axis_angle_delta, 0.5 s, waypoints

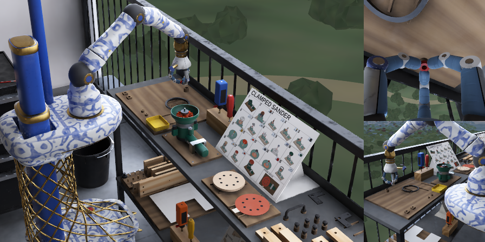R 604 126 73, 2 0 -100, 0 100 0, 13, tips 0 -15 132, 13 7 132, -12 7 132. Base. Camera -596 -2048 1298, 42 76 -50, 88 -48 0

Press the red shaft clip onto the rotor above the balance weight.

position: -5.4 -10.7 3.2; rotation: -0.43 0.90 -0.08 0.5; gripper: 0.0; thumb: 0.0 0.1 -0.1; index: -0.2 -0.2 -0.1; middle: 0.3 -0.2 -0.2
base: 0.0 0.0 0.0
